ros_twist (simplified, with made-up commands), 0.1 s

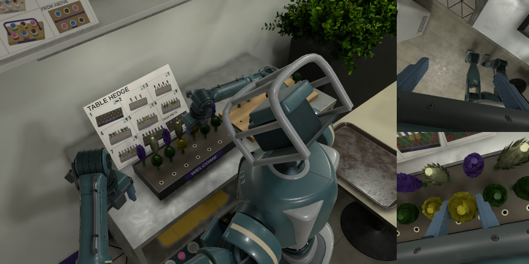R 468 -207 1002, 33 -11 -94, -30 -95 0, 41. L 361 298 1183, 1 0 -100, 0 -100 0, 110. Base. Camera -81 519 1897, 41 -57 -71, -84 -53 -6

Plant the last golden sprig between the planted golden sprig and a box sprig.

right_twist: {linear: {x: 0.001, y: -0.006, z: -0.046}, angular: {x: -0.02, y: 0.01, z: 0.08}}
right_gripper: {position: 0.032}
left_twist: {linear: {x: 0.000, y: 0.000, z: 0.000}, angular: {x: 0.00, y: 0.00, z: 0.00}}
left_gripper: {position: 0.110}
cmd_vel: {linear: {x: 0.000, y: 0.000}, angular: {z: 0.00}}
